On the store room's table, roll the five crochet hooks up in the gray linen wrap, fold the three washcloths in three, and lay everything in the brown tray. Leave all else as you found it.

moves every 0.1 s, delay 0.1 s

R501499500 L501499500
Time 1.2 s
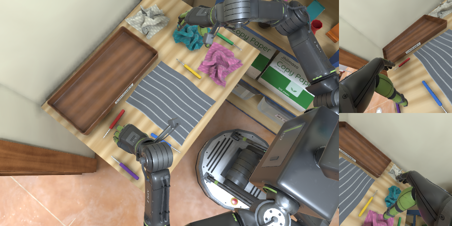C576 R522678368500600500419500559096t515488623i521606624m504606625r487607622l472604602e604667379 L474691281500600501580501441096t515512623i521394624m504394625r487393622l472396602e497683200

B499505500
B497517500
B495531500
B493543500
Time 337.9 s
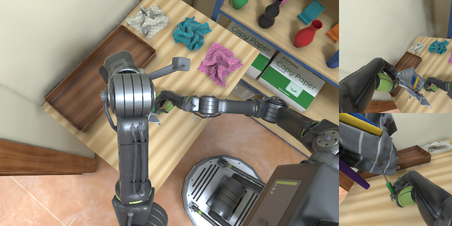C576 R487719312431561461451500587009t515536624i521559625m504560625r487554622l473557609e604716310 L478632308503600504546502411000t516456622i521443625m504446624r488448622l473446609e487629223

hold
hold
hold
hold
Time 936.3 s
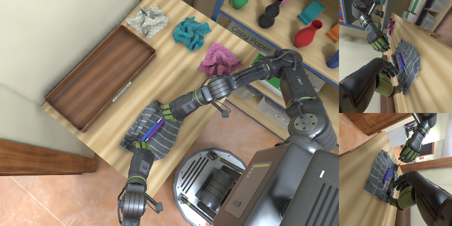C576 R504713310455585529434491425028t515525624i521569626m503569626r487569622l473571609e606688347 L473712269460584537442508419031t515476625i521430625m504430625r487430622l472427610e469688159

R507497490490499486500t500499500i500501500m501501500 L513496499489501487500t500501500i500499500m500499500r500499500l500499500
R506498491491499486500 L512498499489501487500
R505500491491499487500t500499500r500501500 L512500499489501487500t500501500i500499500m500499500r500499500
R504503492491499488500 L511503499490502487500t500501500m500499500
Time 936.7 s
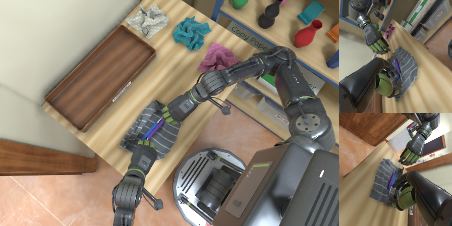C576 R507713305474595515434494425030t515524624i521570626m504570626r487570622l473572609e600686349 L479712268478595523442506419033t515477625i521429625m504429625r487429622l472426610e465687166

R503505494491500489500 L509504499491502488500t500501500i500499500m500499500r500499500l500499500
R502506495492500490500 L507506499491501489500
R501507495492500491500t500499500i500501500l500501500 L507507499492501491500
R501507496494500492500 L506507499494501492500
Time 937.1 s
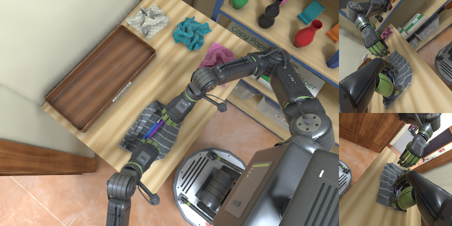C576 R509716302491600501433495426031t515524624i521570626m504570626r487571622l473572609e594687348 L484715267496600508441504419035t515478625i521428625m504428625r487428622l472426610e463687173

R501506497495500494500 L505506500495501494500
L503503500497500496500
R501500499
hold
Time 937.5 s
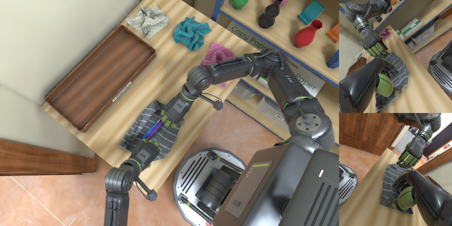C576 R509718301497600497433495426032t515523624i521571626m504570626r487571622l473573609e593688348 L485717267503600503441504420035t515478625i521428625m504428625r487428622l472426610e464688175

R501499499
hold
R502502499500498499500 L502501500500501501500
R503505499500496499500i500499500 L505504501500503501500i500501500m500501500r500501500l500501500
R504507498500495500500 L507506502500504500500
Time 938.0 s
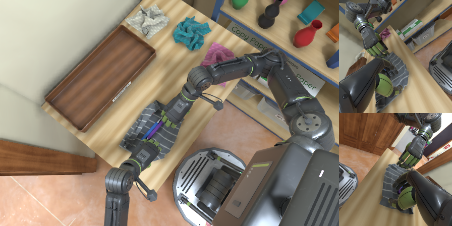C576 R509718301497600497434496425032t515523624i521571626m504570626r487571622l473573609e593688348 L485717267503600503441504420035t515478625i521428625m504428625r487428622l472426610e464688175

R505509498500494501500 L507508503500504500500t500498500i501500500m499500500
R504511498500495500500 L506510503500503500500t500499500i500501500m500501500
R503512499500497500500 L505511502500502500500
R501511499 L504511501
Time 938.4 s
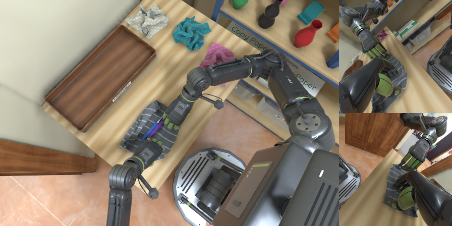C576 R511722300497600496440496420031t515523624i521570626m504570626r487571622l473573609e593690347 L488721268503600503436504423033t515477625i521429625m504429625r487429622l472426610e464690177

R501510499 L503511501
R501509499 L502509501i500499500
R500507500 L501507500
R500503500
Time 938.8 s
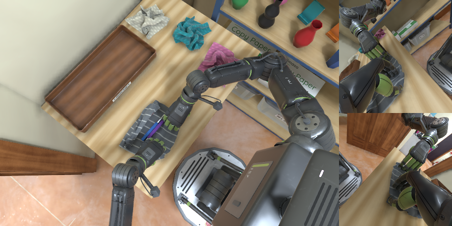C576 R511727300497600496441495420031t515523624i521570626m504570626r487571622l473573609e594691346 L489726269503600503436504424032t515477625i521430625m504430625r487429622l472426610e466693178

L500501499
hold
Rt499500501 Lt501501500
Rt499500500i500499499m500499499r500496500l500496500 Lt501500500r500503500l500504500
Rt500505499i500496499m500498499r500492500l500492500 L500501500t501494499i500503500m500501500r500506500l500506500
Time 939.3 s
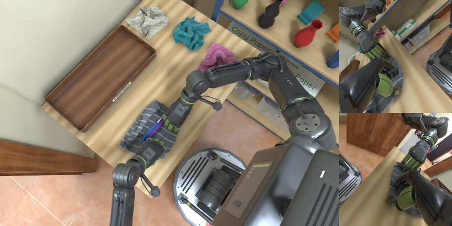C576 R511727300497600497440496420031t516524624i521570626m504570626r487571622l473573609e594691346 L489727269503600503436504424033t515477624i521429625m504430625r487429622l472427610e466693178

R500503498t500511498i500493499m500496499 L501501500t501489498i500505499m500503499
Rt501514497i500492499m500496499 L502501501501501499500t501485497i500507499m500504499
R500502497 Lt501488497i500506499m500504499l500502500
R499501497t501508498i500495499m500496500r500498500l500498500 L502500501t501492498m500503500r500502500
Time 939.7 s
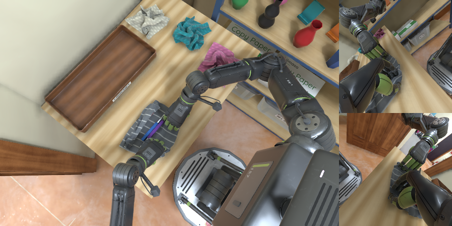C576 R511728300497600497440496420014t516534622i521562624m505566624r487563622l473565610e594692346 L489727270503600503435505424017t516466622i521434624m504433624r487434622l472432610e466693178

R500500497499500501500r500497500l499497500 Lt500495499i500504499m500503500r500503500l500503500
R500500498t500503500i500497500m500497500 L502499500501500500500
Rt500503500i500497500m500497500r500497500l500497500 Lt500497500i500503500m500503500r500503500l501503500
R500499498499500500500r500497500l500497500 L501499501i500503500l501503500
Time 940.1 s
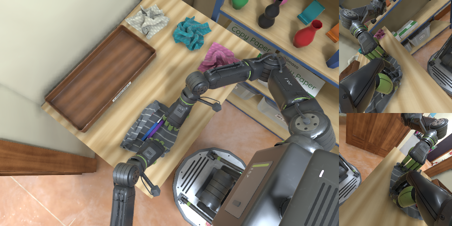C576 R510728299497600496441494420005t517540621i521558624m505562624r487560622l472562609e594692345 L490727270504600504435506424007t516459621i521438624m504436624r487437622l472435610e466693178

R500499498t500503499i500497499m500497499r500497500l500497500 L501499501501500499500t500497500i500503500m500503500r500502500
R499500498499500501500t500503499i499497499m500497499r500497500l500497500 L502499501t500497499i500504499m500503499r500503500l500503500
Lt500497499
R500499498 L502499501501500500500t500497499m500502499r500503500l500502500
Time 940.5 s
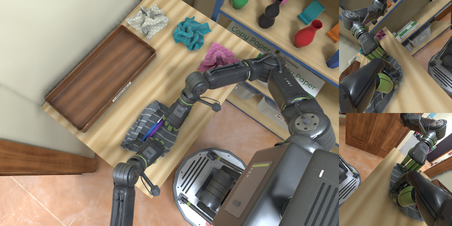C576 R510728299496600494441493420000t516542621i521556623m505558623r487557622l472559610e594693345 L490727271505600505435507424001t516457621i521442624m504440624r487440622l473439610e466694178

Rt500503499r500499500l500499500 Li500502500
Ri500497499
R500499499m500499500 Li500503500m500501501l500501500
Rt500504499r500499500 Lt500497499r500501500
Ri500496499l500499500 Li500503499m500502500l500502500
Lt500496499i500504499r500502500
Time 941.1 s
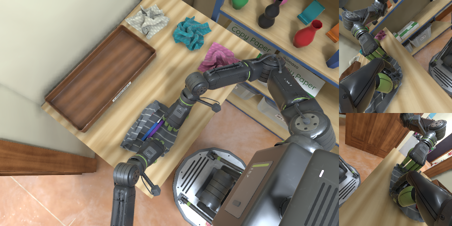C576 R509728298496600494441493420000t516542621i520556624m505557623r487555622l472557610e594693345 L490727271505600506435507424000t516456621i521442624m504442624r487444622l473442610e466694178

Rm500499500
Rt500504499r500499500 Lm500501500
Rl500499500 Ll500501500
Ri500495499 Lt501495499m500502500
R500497500t500505499 L501498500500499500500r500501500
R500495500m500499501 L500495500i499505499l500501500
R499493500501501500500m500498500r500499500l500499500 L499493501499499501500i499506498m500502500r500502500l500502500
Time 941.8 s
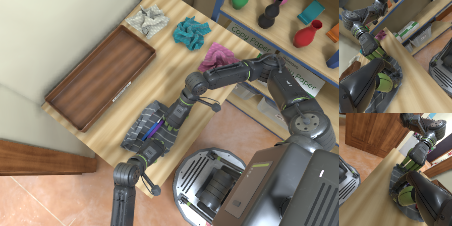C576 R509728299496600494441493420000t516542622i521556624m505556623r487554622l473556610e594693345 L490727271505600506436507424000t516455622i521442625m504444624r487445622l473443610e466694178

R499492499t500506498i500494498r500498500 L499492501t500495498
R499491500501501499500m500498500l500498500 L499491501499499501500t501494498i500507498
R498490500501501499500 L498490502499499501500m500502499
R497489501501501499500i499493498 L498490502499499501500
